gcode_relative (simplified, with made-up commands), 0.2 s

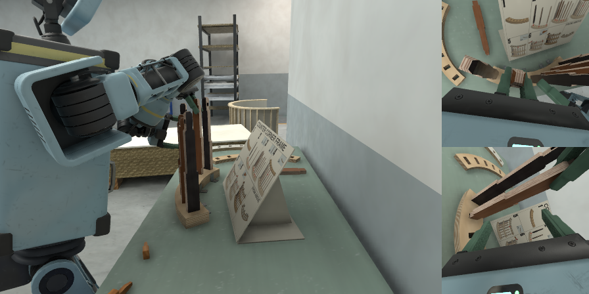R 424 61 222, 93 -20 -29, 22 -33 92, 100. L 505 67 306, 23 -52 -82, -91 -42 1, 18. Base. Camera -141 -860 471, 61 74 -27, 77 -64 -2

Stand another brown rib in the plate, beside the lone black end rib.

T2 G91 G1 X-0.1 Y0.2 Z-5.8 A0.0 B0.0 C0.0 S0.3
